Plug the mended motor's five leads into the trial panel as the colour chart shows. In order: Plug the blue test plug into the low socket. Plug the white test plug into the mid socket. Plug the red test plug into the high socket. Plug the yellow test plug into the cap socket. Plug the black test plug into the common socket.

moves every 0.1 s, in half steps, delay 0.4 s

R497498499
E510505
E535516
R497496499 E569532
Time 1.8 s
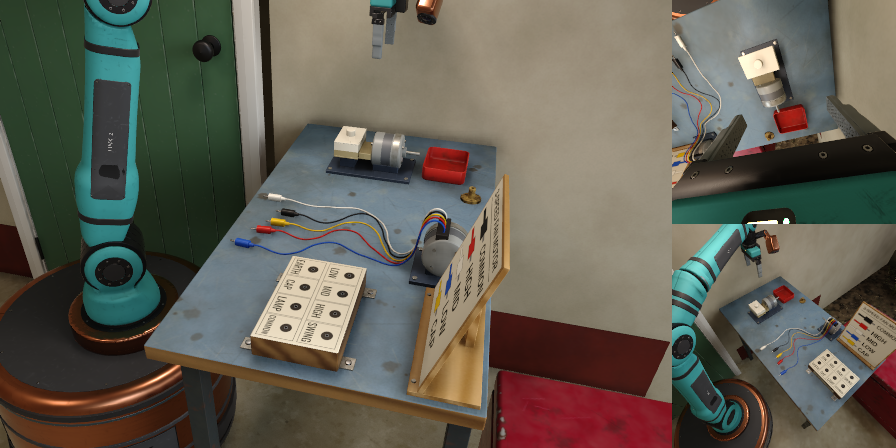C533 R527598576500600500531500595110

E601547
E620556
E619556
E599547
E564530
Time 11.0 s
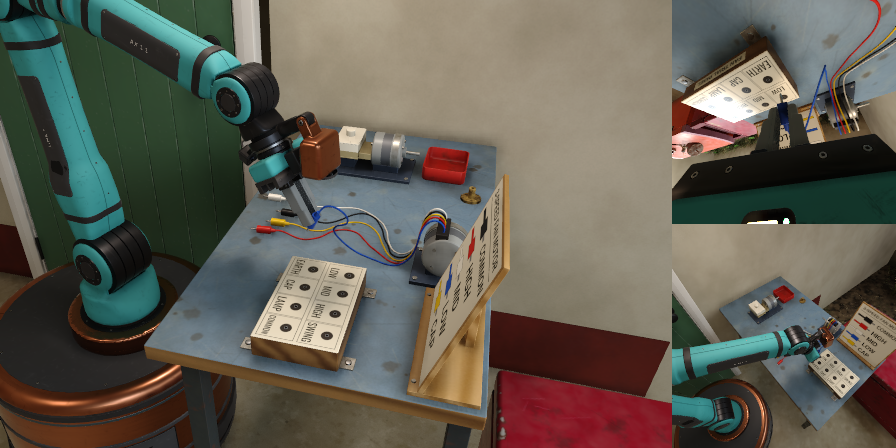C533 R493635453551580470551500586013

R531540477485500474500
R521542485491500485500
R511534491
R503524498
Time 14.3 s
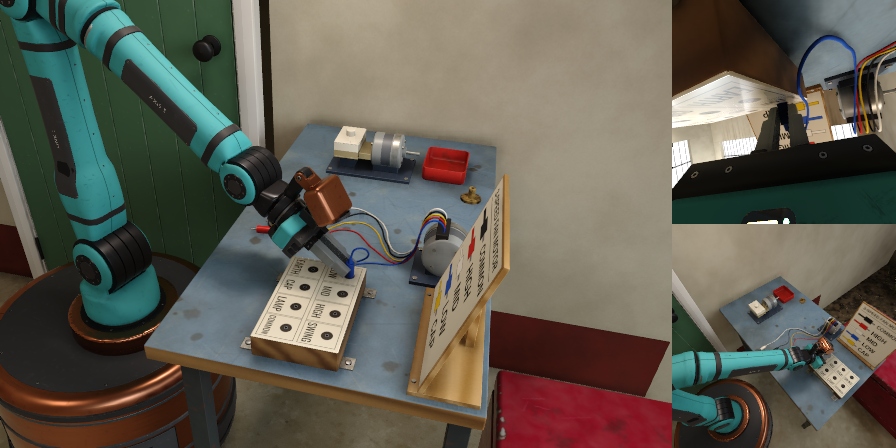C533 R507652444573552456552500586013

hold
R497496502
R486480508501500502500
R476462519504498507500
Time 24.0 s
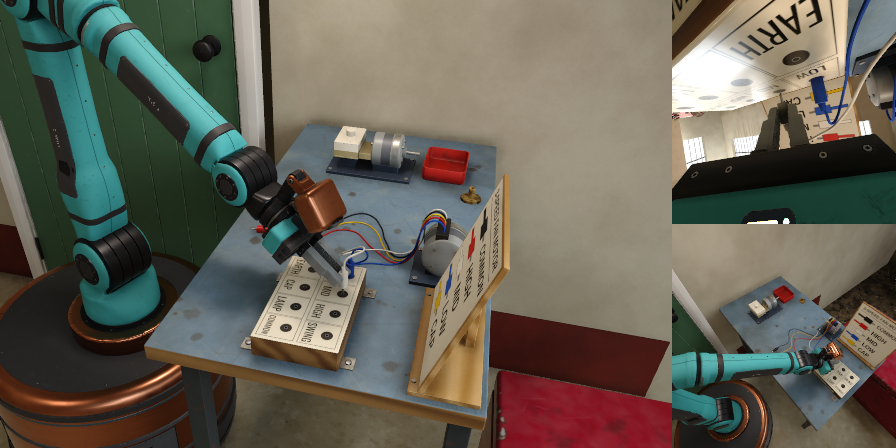C533 R503648432570552451558500582013

R498526501
R498528501
R500526500
hold
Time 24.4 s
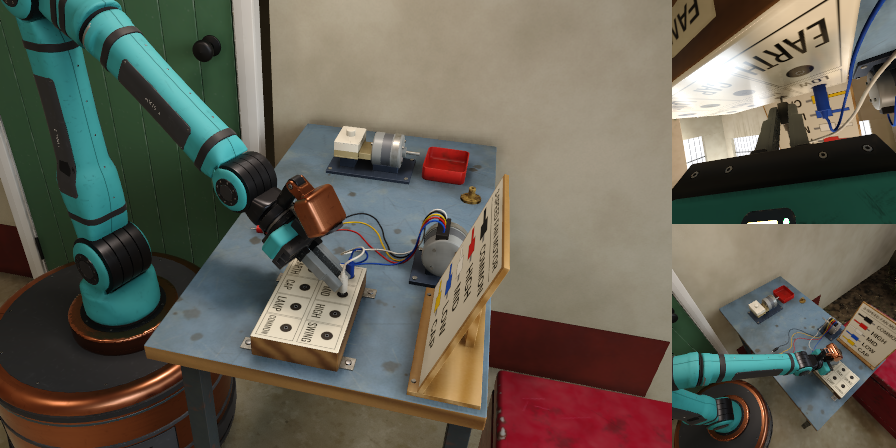C533 R503651432570551450558500581013

R498518501
R498508501
R498500501
R498496501
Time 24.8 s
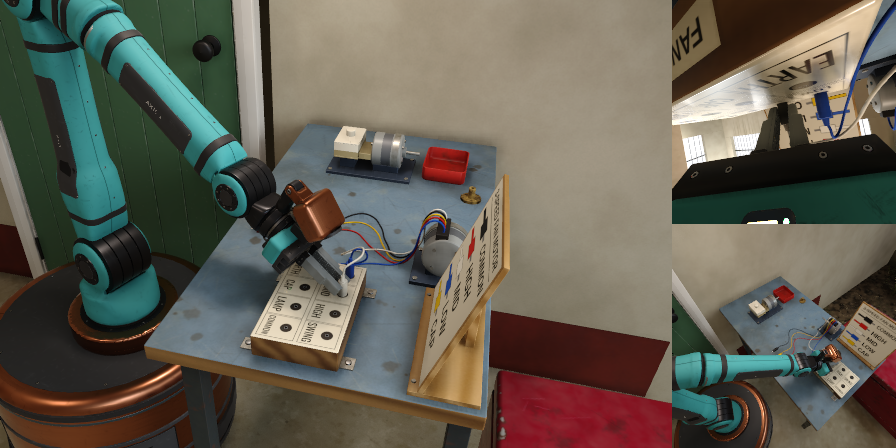C533 R503652432571550450558500582013

R498494501
hold
hold
hold
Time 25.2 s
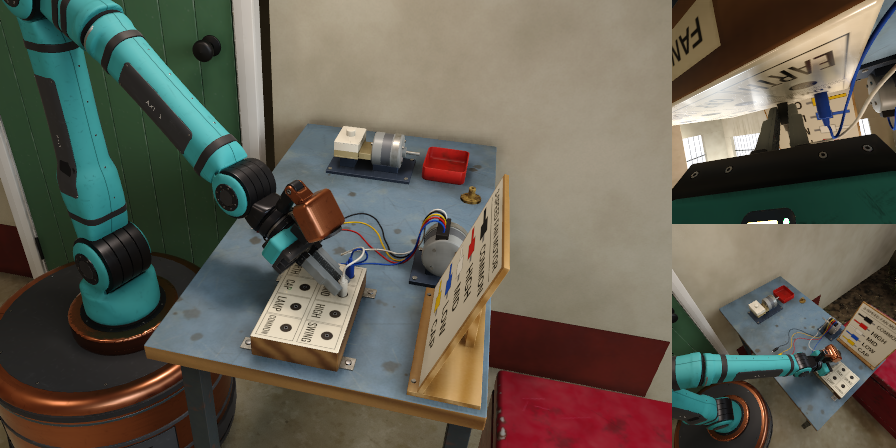C533 R503652432570551450558500582013

R498494501500500500511
hold
hold
hold
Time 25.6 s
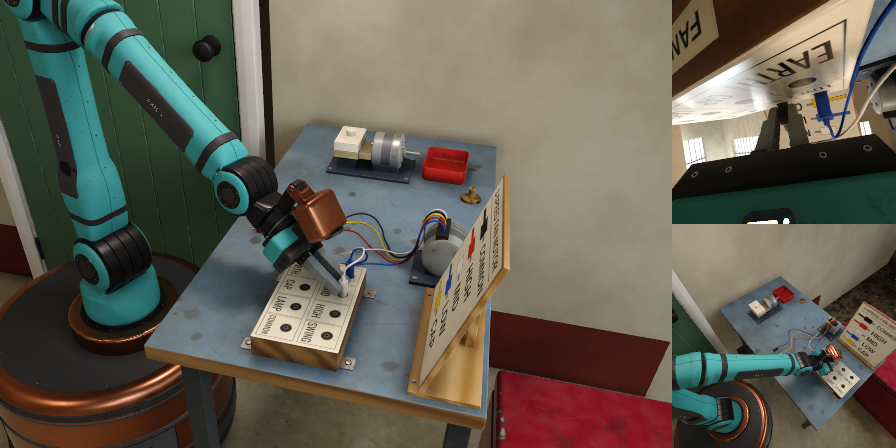C533 R503652432570552451558500582013

R493488505501500502500
R483470514502500503500
R471448528508498511500
R458426545516498523500
R453420555523496533500
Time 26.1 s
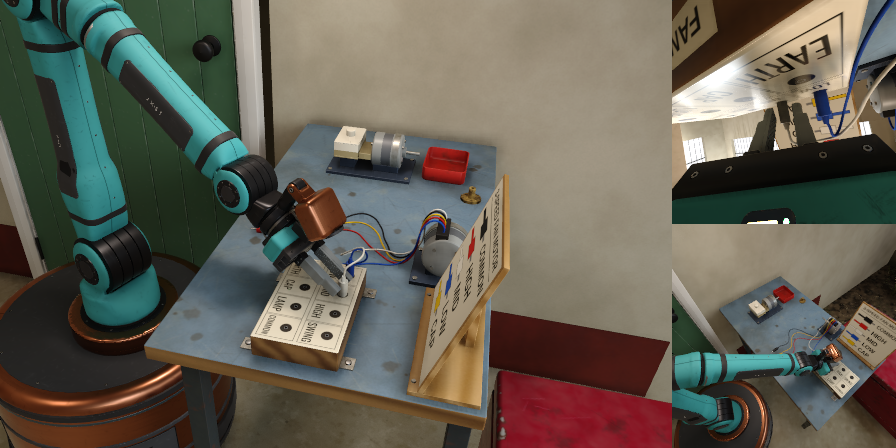C533 R503652432570552451558500582024

R452422563526494540500
R452432565527494542510
R458444565528492544500
R459454564528490542500
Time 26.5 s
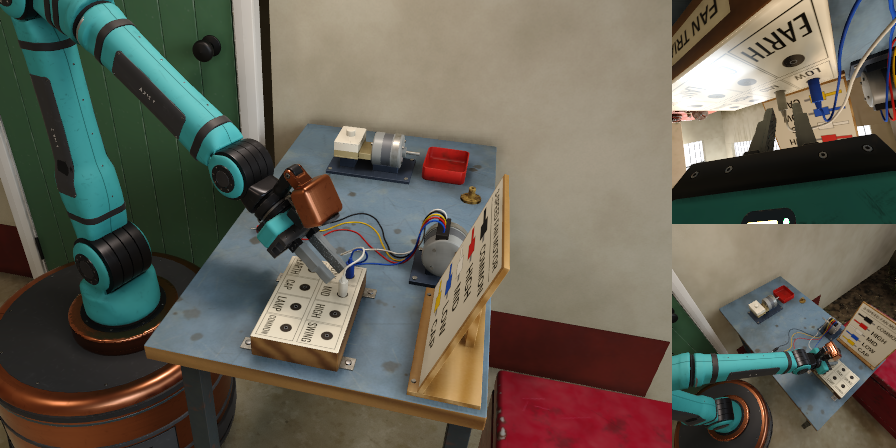C533 R499644437566559454557500582024

R461462564527488542500
R460470564527486542500
R462476564525484544500
R463484563524484544500
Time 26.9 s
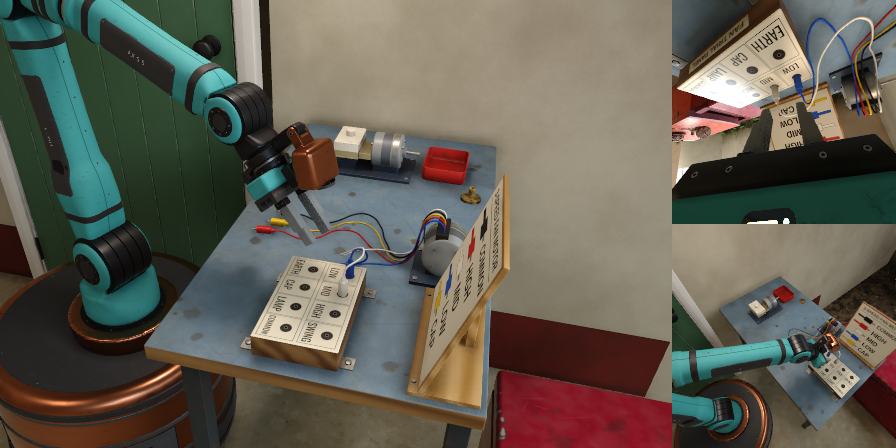C533 R492633447551579466554500584034

R463490564523482545500
R463494563521482543500
R462500564520480544500
R463506562519480544500
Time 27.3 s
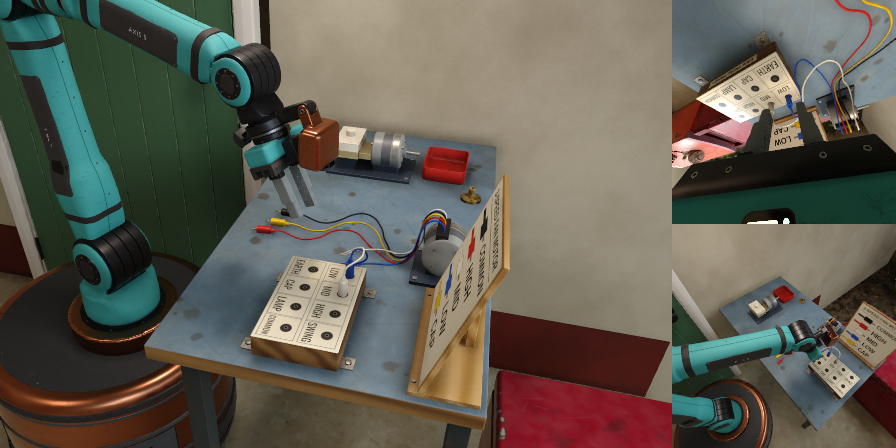C533 R486629457533592482548500588034

R464514562517480545500
R464520562516482545500
R463526561517482545500
R464534561516482547500
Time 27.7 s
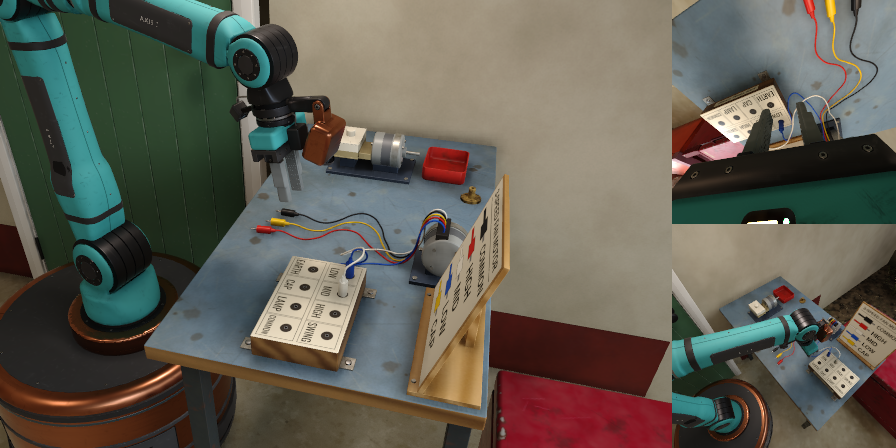C533 R479628468509600496537500593034

R464542559515482548500
R465556560512482549500
R465570558511484549500
R467582551508486543500
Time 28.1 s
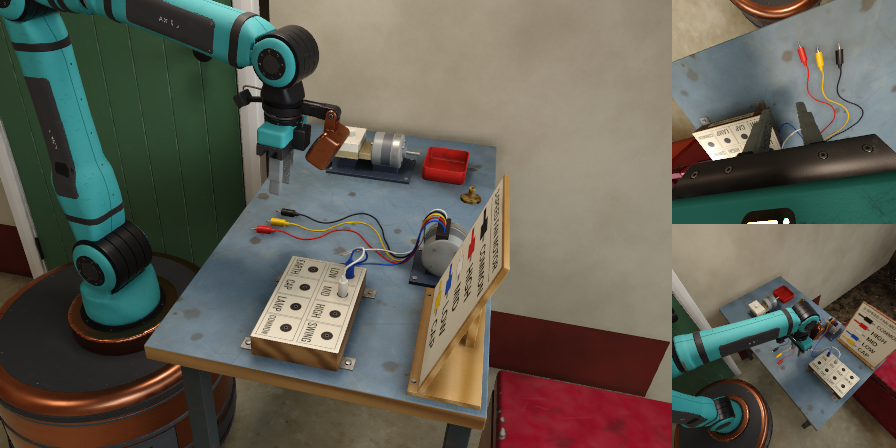C533 R473631478484599504527500596034

R472590543508490537500
R481582530505492526500
R489568518503496516500
R493546509
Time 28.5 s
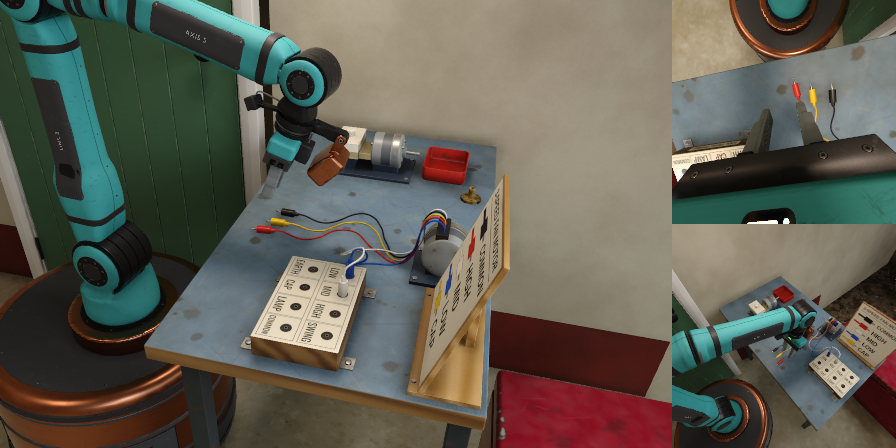C533 R469640486461592507519500598034

R496524503
hold
hold
hold
